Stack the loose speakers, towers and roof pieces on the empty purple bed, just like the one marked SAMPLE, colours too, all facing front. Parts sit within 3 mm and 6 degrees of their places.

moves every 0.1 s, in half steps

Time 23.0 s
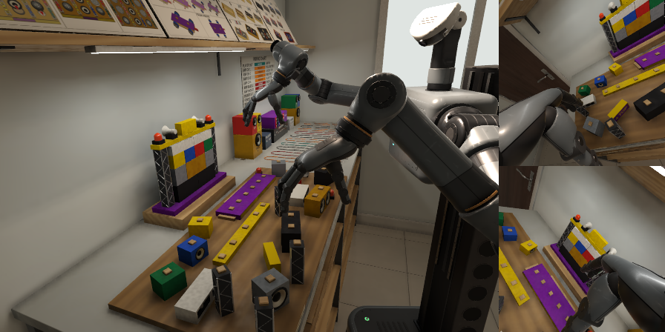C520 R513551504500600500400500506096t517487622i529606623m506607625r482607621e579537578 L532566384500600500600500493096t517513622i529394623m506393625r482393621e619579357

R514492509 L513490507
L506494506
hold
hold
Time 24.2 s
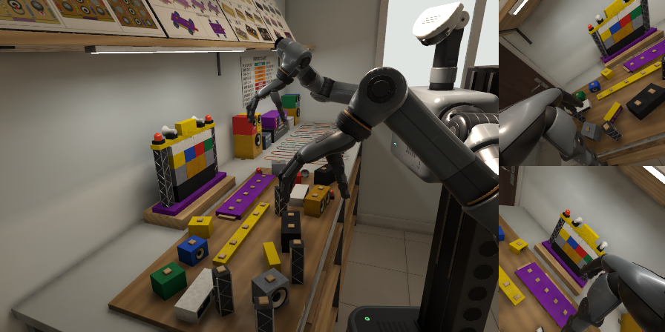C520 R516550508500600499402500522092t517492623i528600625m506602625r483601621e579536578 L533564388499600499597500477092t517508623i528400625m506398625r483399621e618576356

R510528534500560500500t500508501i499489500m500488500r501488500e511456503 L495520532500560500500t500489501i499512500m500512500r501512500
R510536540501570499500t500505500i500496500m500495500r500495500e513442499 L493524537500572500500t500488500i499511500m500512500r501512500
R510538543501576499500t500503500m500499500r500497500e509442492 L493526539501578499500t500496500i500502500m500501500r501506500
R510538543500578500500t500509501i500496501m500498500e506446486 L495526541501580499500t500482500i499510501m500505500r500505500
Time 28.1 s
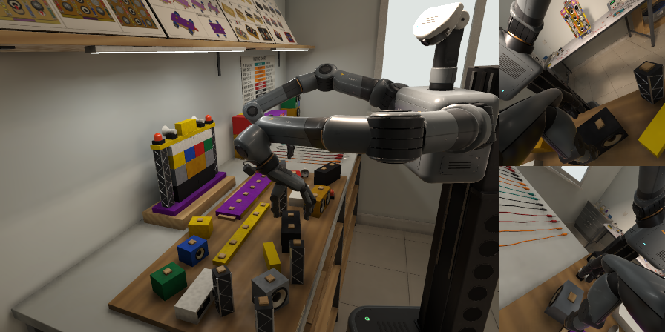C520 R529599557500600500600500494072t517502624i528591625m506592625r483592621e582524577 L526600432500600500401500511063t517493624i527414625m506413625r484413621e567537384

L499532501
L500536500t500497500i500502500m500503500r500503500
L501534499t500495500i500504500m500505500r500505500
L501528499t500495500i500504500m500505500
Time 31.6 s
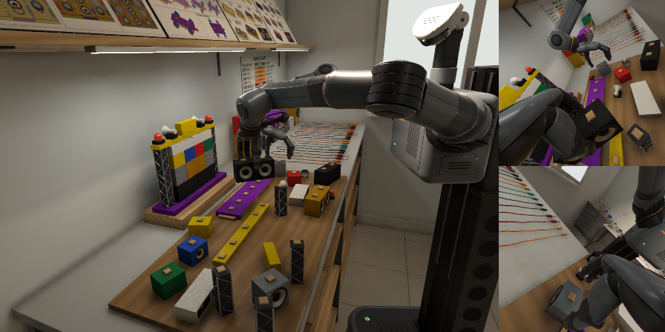C520 R528599557500600501600500494072t517502624i528591625m506592625r483592621e582524576 L503577475501600499522499402045t517485624i526424625m506423625r485423621e569515392

L470502556500426503500e505434561
L470506556500428503500e506432582
L470514556500430503500e506438599
L475532549498436504500
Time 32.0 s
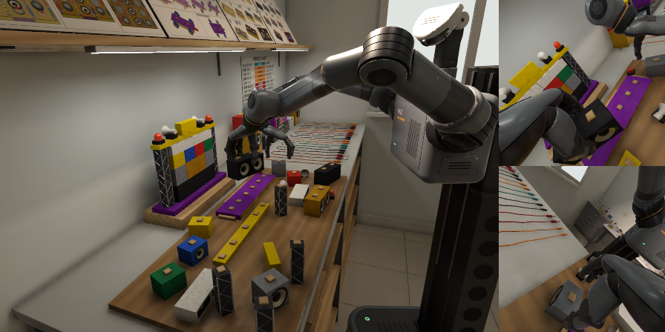C520 R529599557500600501600500494072t517502624i528591625m506592625r483592621e582524576 L495579489501600500575499434045t517485624i526424625m506423625r485423621e569502409

L479554539498448504500e492490588
L485572528500464503500e479524556
L491582514501478501500
L496572504500490500500e476540512
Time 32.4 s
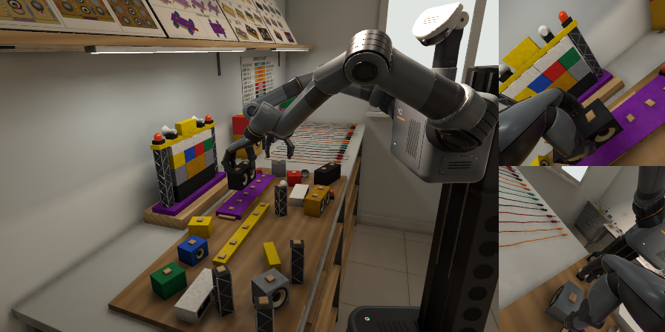C520 R529599558500600500600500494072t517502624i528591625m506592625r483592621e582524577 L492590496501600500591500458045t517485624i526424625m506423625r485423621e566504423

L500552500499498501500e479538495
L503530500e486526491
L503516500
L501508499
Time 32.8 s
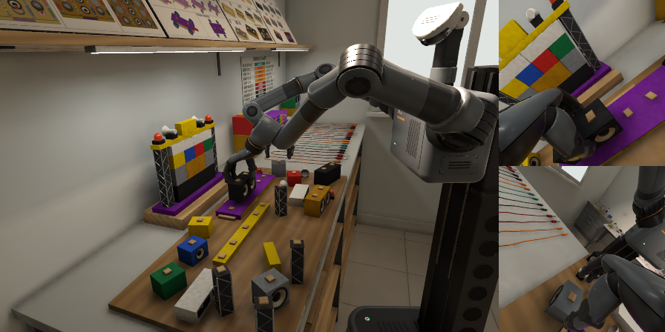C520 R528599557500600500600500494072t517502624i528591625m506592625r483592621e582523576 L491601496500600500592500460045t517485624i526424625m506423625r485423621e563510423

L500504500
hold
hold
hold
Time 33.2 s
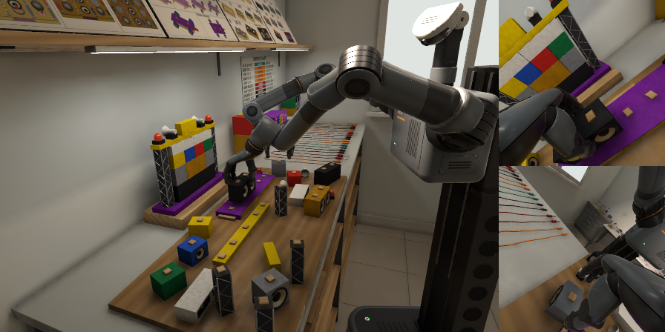C520 R528599557500600500600500494072t517502624i528591625m506592625r483592621e582523576 L491601496500600500592500460045t517485624i526424625m506423625r485423621e563511423

R501512501 L499504499
R501526501 L496508498503500500500
R500536500 L497512500
R500540500t500501500i500499500m500497500r500497500 L500512500
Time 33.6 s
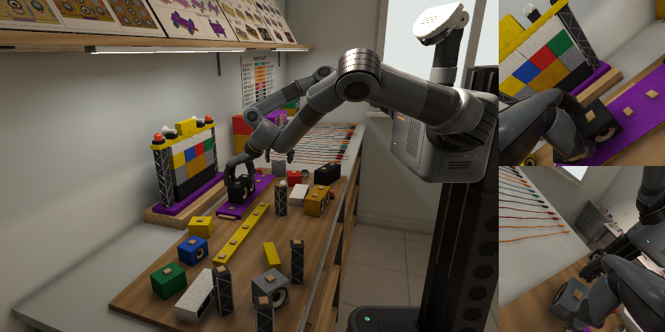C520 R529605558500600500600500494072t517502624i528591625m506592625r483592621e581526576 L490603496500600501592500460045t517485624i526424625m506423625r485423621e562512422

R500536500t500503500i500497500m500495500r500495500 L500512500
R501530499m500495500 L500510500
R501516499t500503500i500497500m500495500r500495500
Rt500503500i500496500m500495500r500495500 Lt503480497r500502500
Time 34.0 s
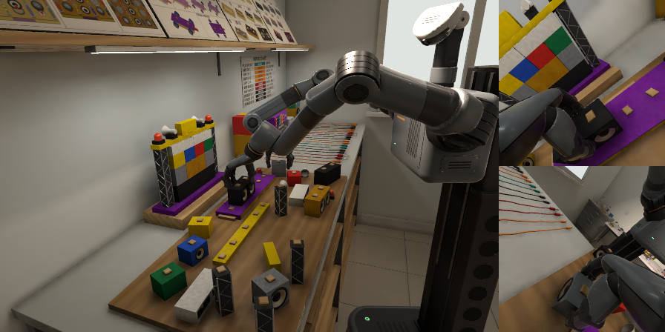C520 R529610557500600500600500494065t517505624i527588625m506586625r484586621e579529576 L490605496500600501592501460045t517485624i526424625m506423625r485423621e561513423

Rm500495500r500495500
Rt500503500i500496500m500495500r500495500
Rt500503500i500496500m500495500r500495500
Rt500498500i500496500m500500499r500495500
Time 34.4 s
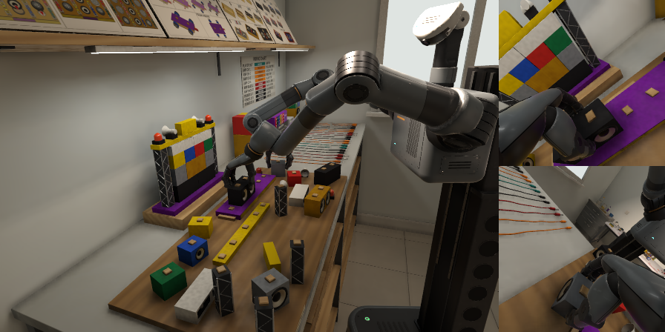C520 R529610557500600500600500494058t517507624i527583625m506582625r485579621e579529576 L490605496500600501592501460045t517485624i526424625m506423625r485423621e561513423

Ri500496500m500501500r500495500
Ri500495500r500495500
Rt500503500i500499500m500499500r500499500 L500504500t502485498i500507499m500505499r500502500
Rt500511500i500496500m500496500 Lt501495500i500502500m500502500r500501500
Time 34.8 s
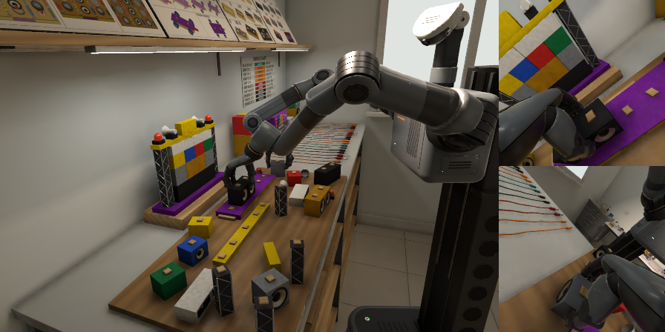C520 R529610557500600500600500494059t517506624i527580625m506582625r485575621e579529576 L490605496500600501592501460045t517485624i526424625m506423625r485423621e561513423

R500496500t501519499i499493499m500494499 L500502500t500501500i500499500m500499500r500499500
R499484499500502500500t501518498i499490498 Lt500501500i500499500m500499500r500498500
R496468493500506500500t501518498i499488498m500493499r500499500 Lt500501500i500498500m500498500r500498500
R485460476500518500500t501518498i499487498m500492499r500498500 L501500499t500502500i500498500m500497500r500497500
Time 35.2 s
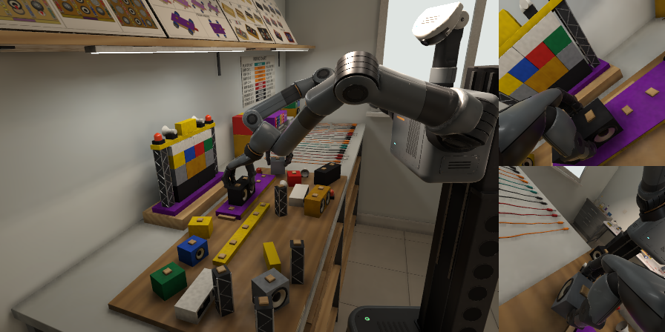C520 R528606556500600500599500490055t516509624i527580625m506581625r485576621e580527576 L490605496500600501592500460049t517487624i526422625m506422625r485421621e561513423

R473458457500534500500 L501496499t500505500i501495500m500494500r499494500
R463462438500548500500 L500482497t500507500i501493500m500492500r499492500
R458466427500556500500 L499464496500502500500t500505500
R457468425500558500500 L498440480500504500500e520462484
